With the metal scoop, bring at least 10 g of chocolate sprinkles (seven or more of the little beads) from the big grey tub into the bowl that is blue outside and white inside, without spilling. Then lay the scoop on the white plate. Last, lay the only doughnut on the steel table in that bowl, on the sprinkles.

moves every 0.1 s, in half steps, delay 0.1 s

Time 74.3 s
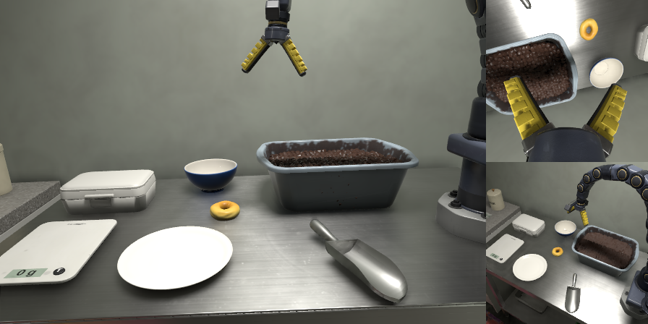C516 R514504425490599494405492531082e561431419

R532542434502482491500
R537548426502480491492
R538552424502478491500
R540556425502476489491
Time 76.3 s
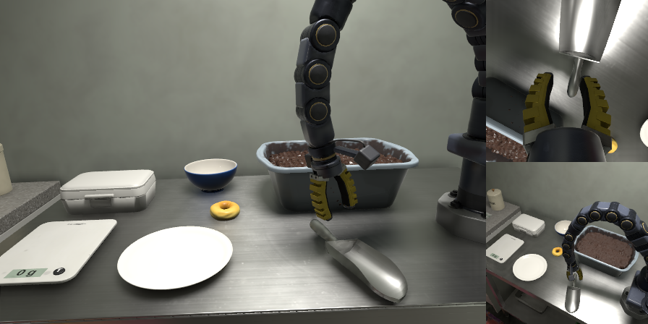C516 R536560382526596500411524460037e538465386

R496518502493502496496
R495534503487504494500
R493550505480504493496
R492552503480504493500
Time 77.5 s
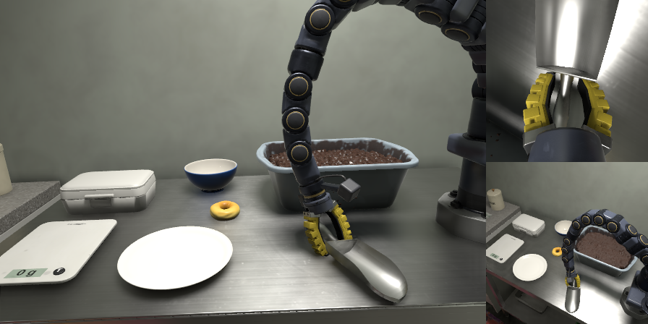C516 R535578381533593482411524460032e529484398

hold
hold
hold
hold
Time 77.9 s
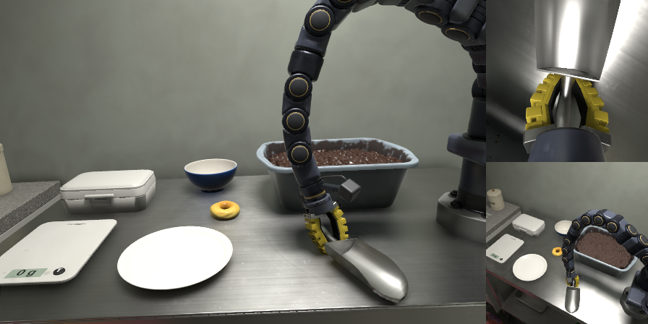C516 R535578381533592481412524460011e529484398

hold
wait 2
R501496501496502496500
R501490501488504495500
R499480501478506491500
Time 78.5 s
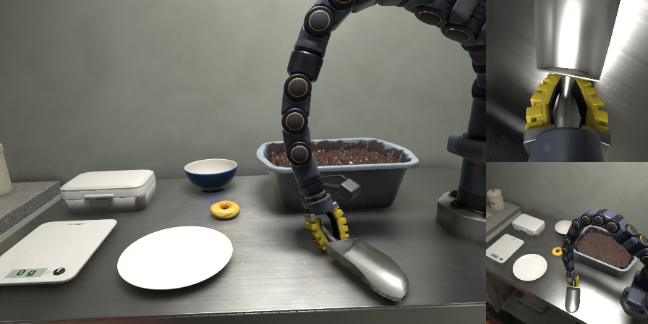C516 R535578381535591479412525460010e529485399

R500472500471508487500
R500468500469508486500
R501464501471506487500
R500450500475506489500
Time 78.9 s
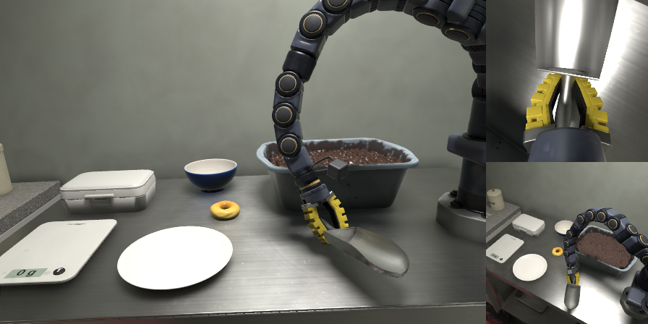C516 R535572381540583461412524460010e530485410

R499438499481506491500
R500444500488502495500
R500460500493502496500
R501480501
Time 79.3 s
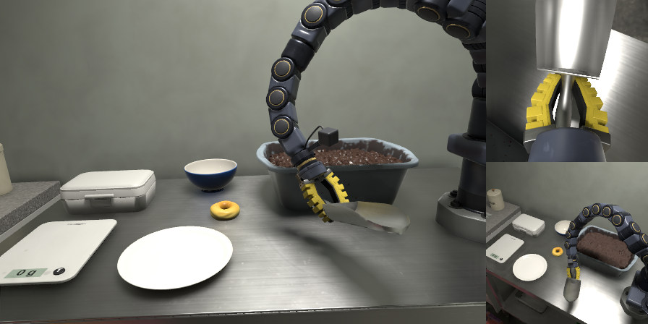C516 R535561381543574448412524460010e533480417

hold
hold
hold
R499492501500504500500
R497482506501508501500e518488516
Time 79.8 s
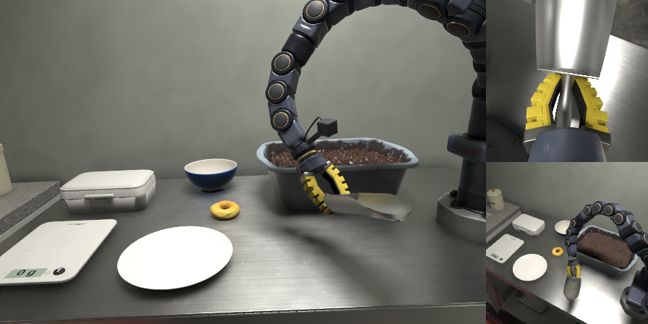C516 R535558381544572447412524460010e534479418

R498470511503514503500e527472524
R498458514506520503500e530456527
R497444521509526502500e541444532
R497434524510532504500
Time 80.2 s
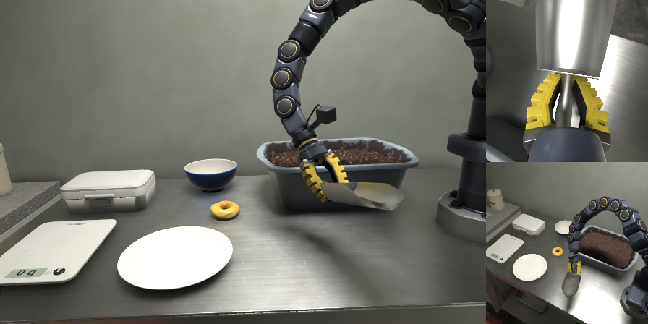C516 R535552383537575445408524470010e539473422

R497434530512534505500
R503436532511534502500
R508442539511534502500
R511448542511534502500
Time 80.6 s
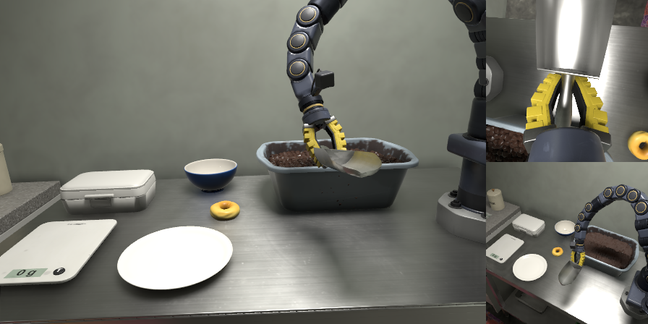C516 R535538390521581445403522496010e551458429

R514452545511534499500
R517456550513534498500
R523460555513534498500
R529466558513534498500
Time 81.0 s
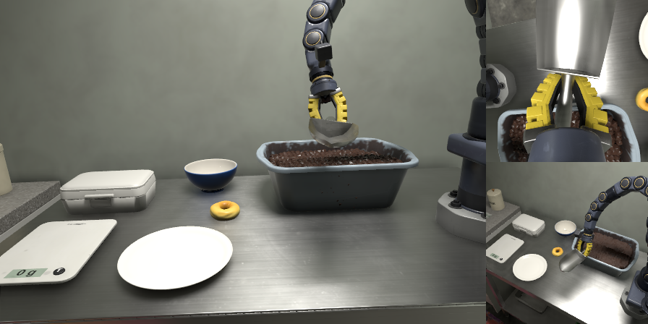C516 R537527400506586449405521524010e564446432

R532470563513534498500
R534474567511532497500
R538480571511532497500
R543486575511534494500
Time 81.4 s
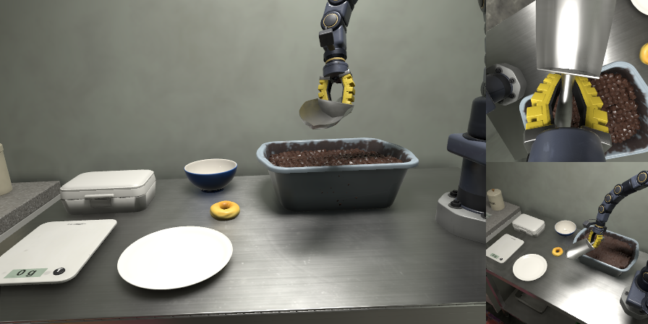C516 R544521414495590457415519549010e578438434

R549488581512534492500
R552492583511534494500
R553498585511534494500
R553502585509532492500
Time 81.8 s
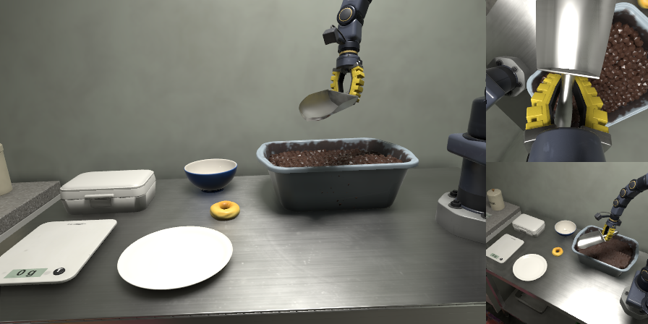C516 R554518431489594467432517571010e589434436

R555506586508530491500
R556508587508530491500e532504534
R559512587508528491500
R557514586507526493500
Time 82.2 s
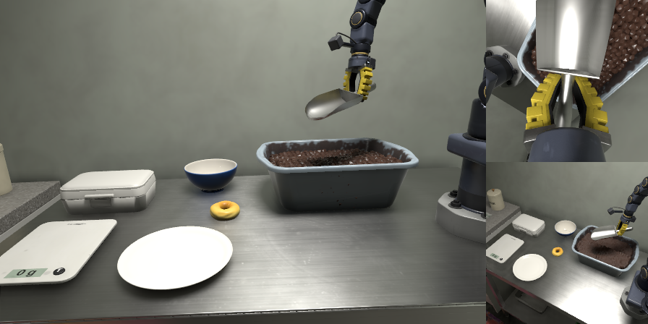C516 R566519450488596476452515586010e597434442

R550512574507524493500
R540508560507520495500
R527506542505512497500
R517504526503508497500
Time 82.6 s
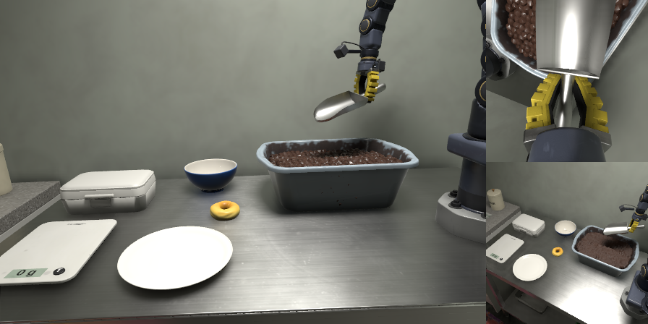C516 R577522466490598483469513594010e601435449

R508502512
hold
hold
hold
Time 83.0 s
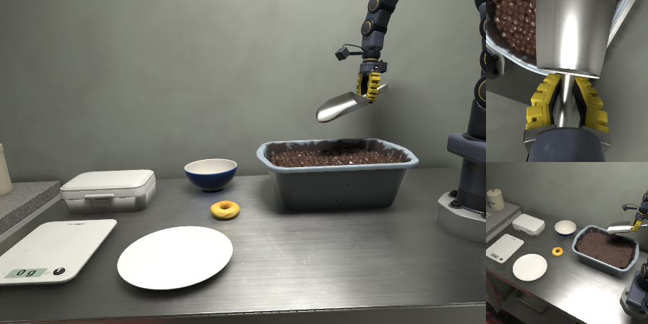C516 R579523470490598485473512595010e602436451

R499500499501500496500
R496500499502500489500
R494502497505502480500
R490502496506502473500
R490502496505504467500
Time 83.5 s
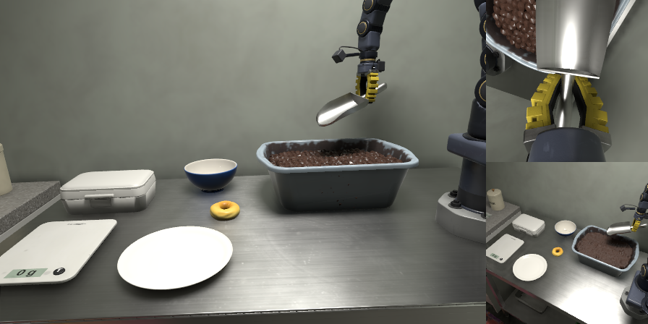C516 R579523470499599486474513596010e595436449

R490504496507504466500
R491506495507502466500
R488508492505502467500
R483512492504502474500
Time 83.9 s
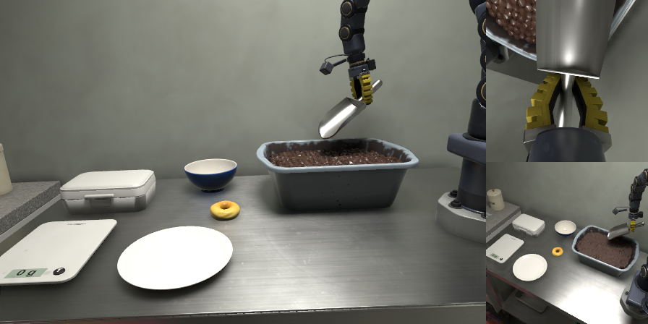C516 R577524469524597491480514597010e578438444

R477518493503502481500
R474526493
R471530493
R474528493
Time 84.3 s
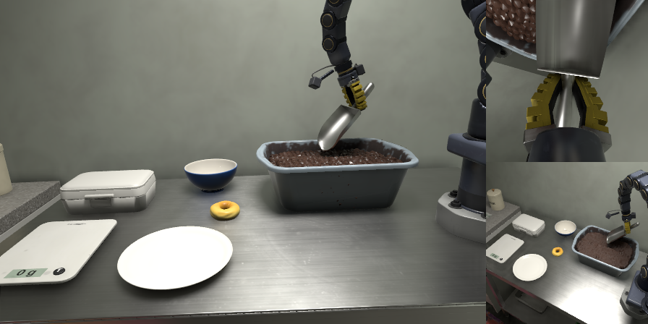C516 R572528467538592493483514598010e566444441

R474526493500500503500
R477526493
R477526493497500503500
R477526493497500506500
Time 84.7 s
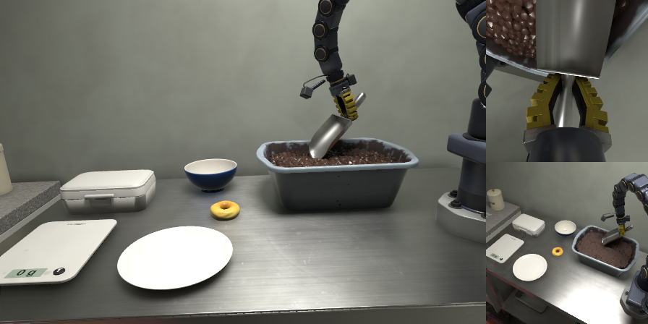C516 R566534466537593494483513598010e561449442

R477526493499500507500
R477526493498500509500
R476526494496498510500
R477524493496498513500
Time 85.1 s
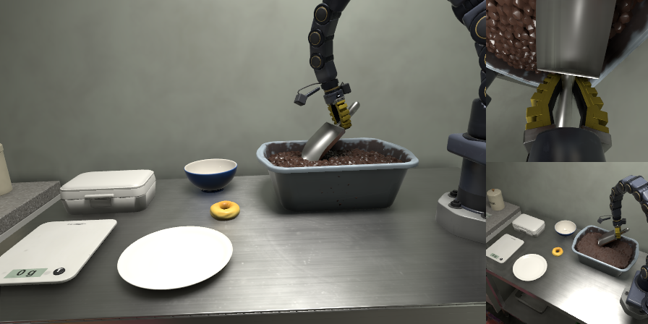C516 R562539464533594492482514597010e559452443

R477524493496500513500
R481518494496500510500
R486514495
R491508498499500504500
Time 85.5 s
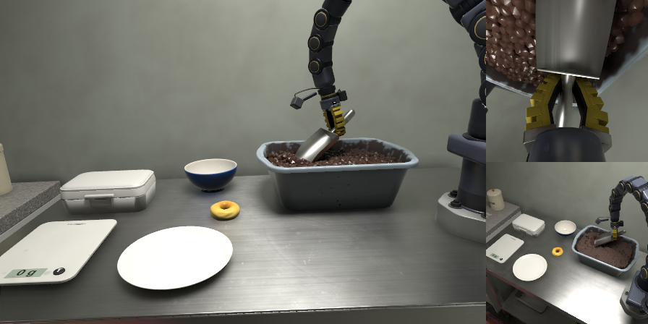C516 R558543463525596490481515597010e559454446

hold
R496502499
hold
hold
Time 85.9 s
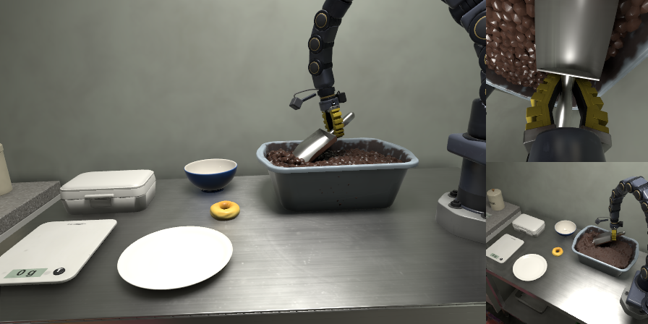C516 R557544463524597489481516597010e559454446

hold
hold
hold
hold
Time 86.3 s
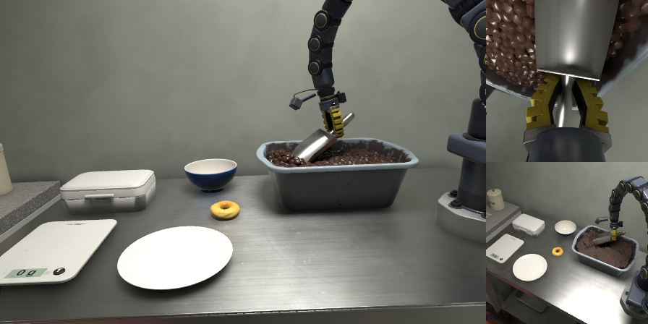C516 R557544463524597489481516597010e559454446

hold
hold
hold
hold
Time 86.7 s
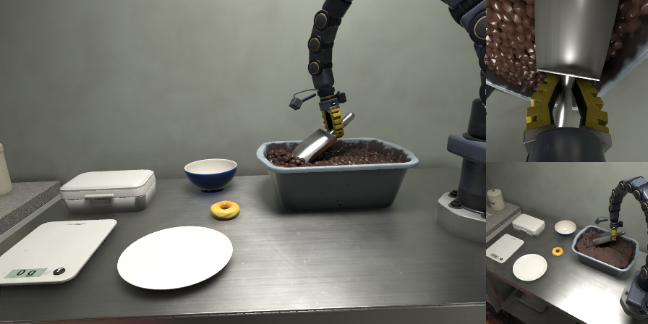C516 R557544463524597489481516597010e559454446

hold
hold
hold
hold
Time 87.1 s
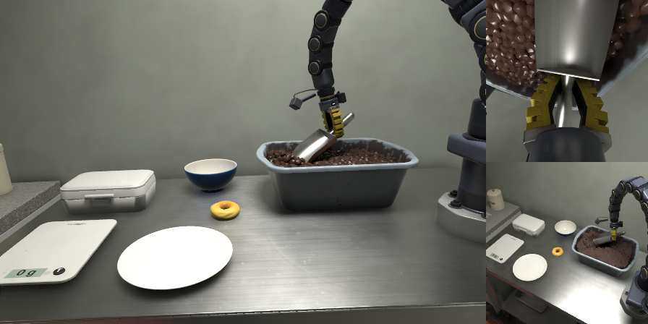C516 R557544463524597489481516597010e559454446

hold
hold
hold
hold
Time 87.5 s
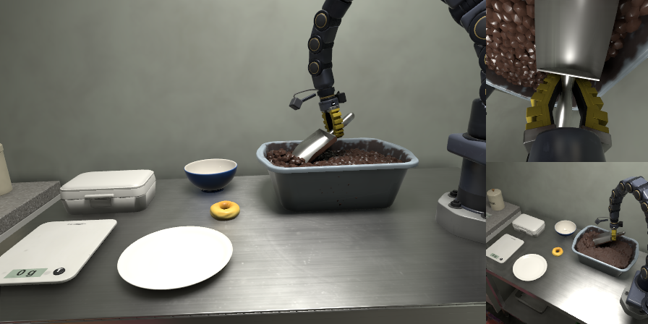C516 R557544463524597489481516597010e559454446

hold
hold
hold
hold
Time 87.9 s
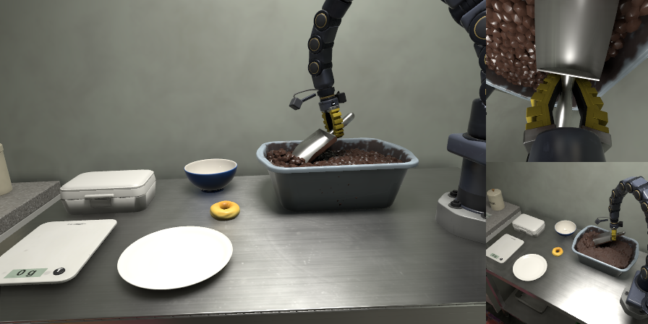C516 R557544463524597489481516597010e559454446

hold
hold
hold
hold
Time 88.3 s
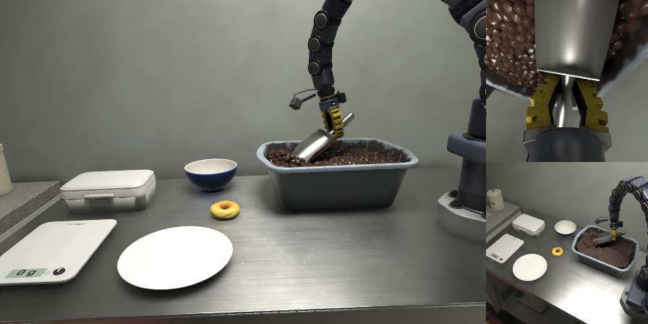C516 R557544463524597489481516597010e559454446

hold
hold
hold
hold
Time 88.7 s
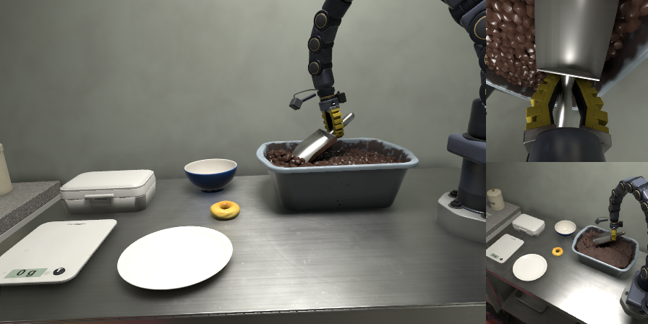C516 R557544463524597489481516597010e559454446

hold
hold
hold
hold
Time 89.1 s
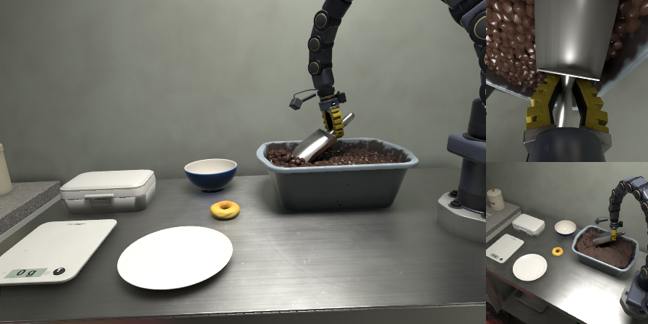C516 R557544463524597489481516597010e559454446

hold
hold
hold
hold
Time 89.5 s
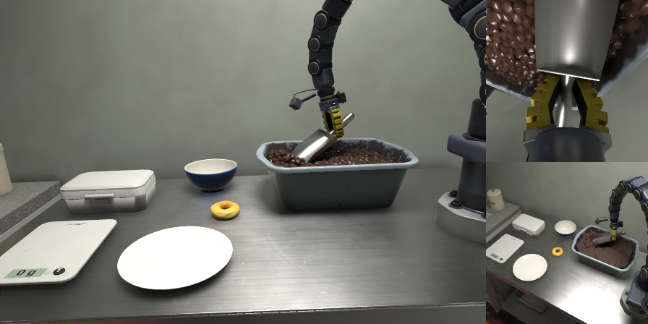C516 R557544463524597489481516597010e559454446

hold
hold
hold
hold
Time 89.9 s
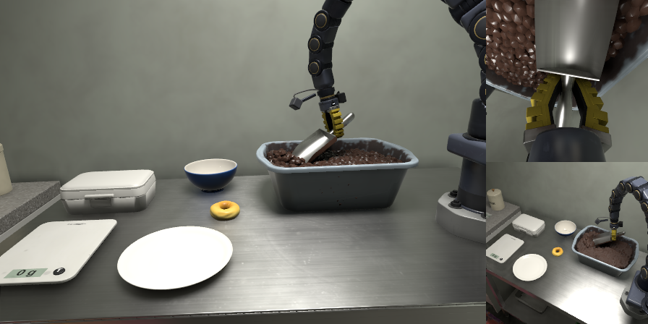C516 R557544463524597489481516597010e559454446

hold
hold
hold
hold
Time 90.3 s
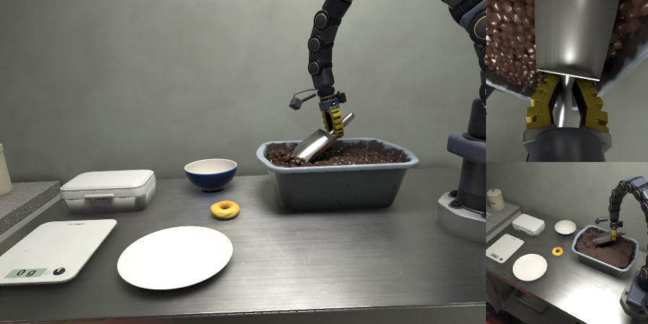C516 R557544463524597489481516597010e559454446

hold
hold
hold
hold
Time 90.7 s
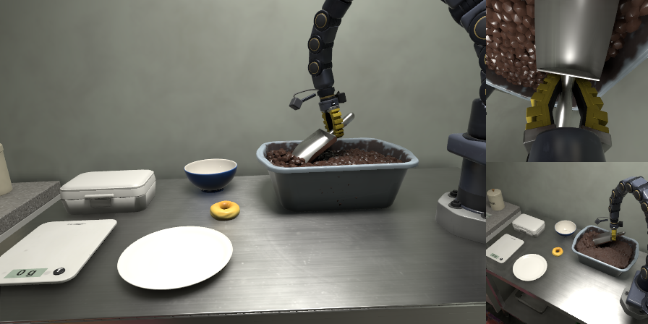C516 R557544463524597489481516597010e559454446

hold
hold
hold
hold
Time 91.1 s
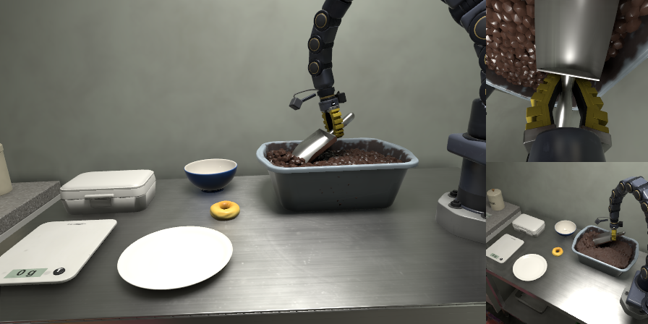C516 R557544463524597489481516597010e559454446

hold
hold
hold
hold
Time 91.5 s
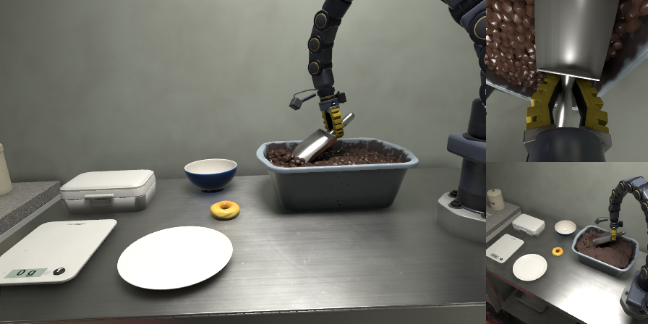C516 R557544463524597489481516597010e559454446

hold
hold
hold
hold
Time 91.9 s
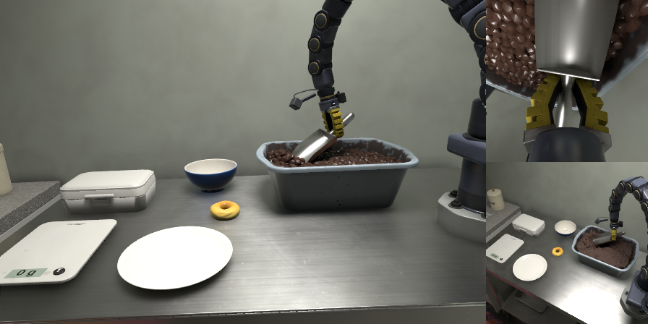C516 R557544463524597489481516597010e559454446

hold
hold
hold
hold
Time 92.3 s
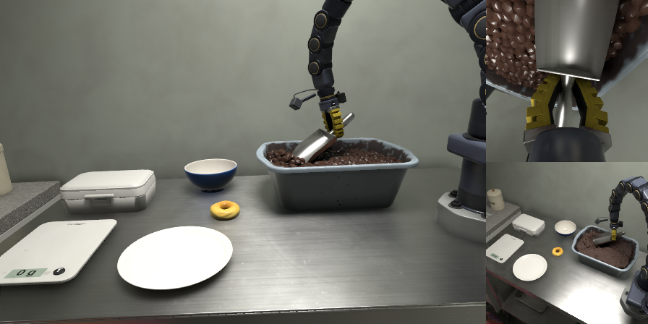C516 R557544463524597489481516597010e559454446

hold
hold
hold
hold
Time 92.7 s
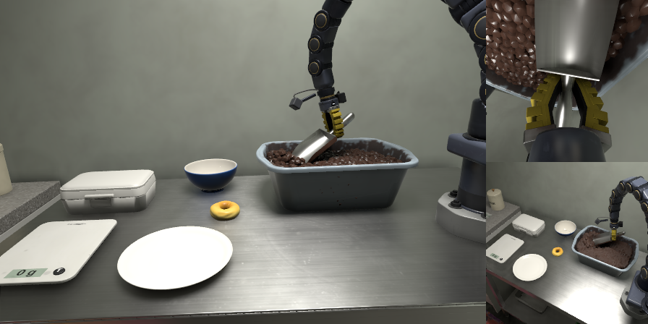C516 R557544463524597489481516597010e559454446

hold
hold
hold
hold
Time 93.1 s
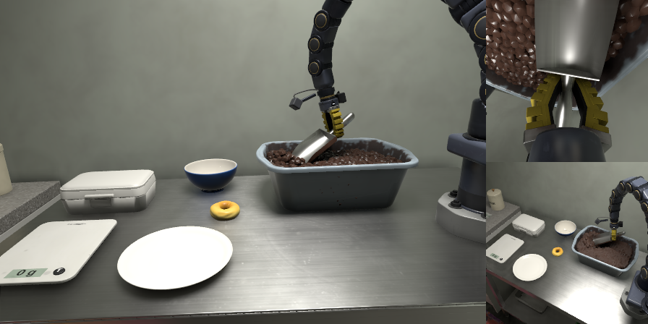C516 R557544463524597489481516597010e559454446

hold
hold
hold
hold
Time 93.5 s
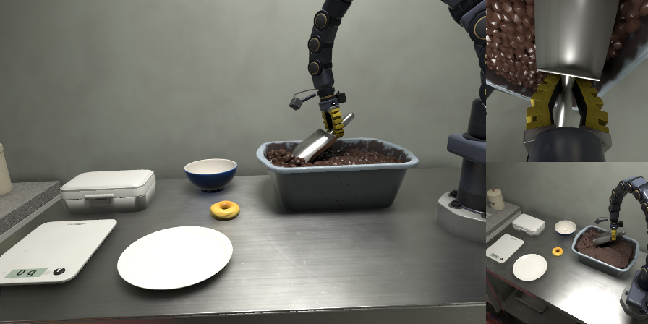C516 R557544463524597489481516597010e559454446

hold
hold
hold
hold
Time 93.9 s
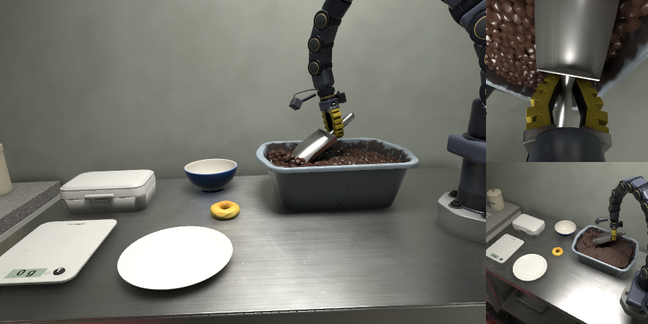C516 R557544463524597489481516597010e559454446

hold
hold
hold
hold
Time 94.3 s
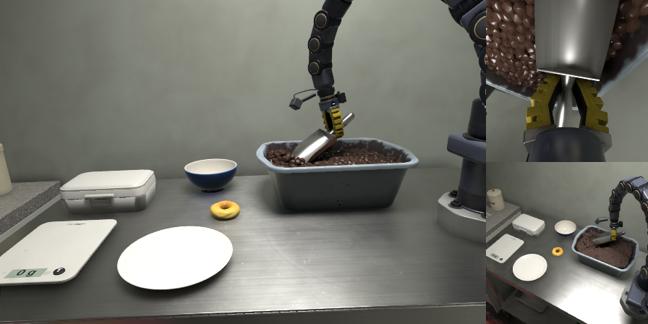C516 R557544463524597489481516597010e559454446

hold
hold
hold
hold
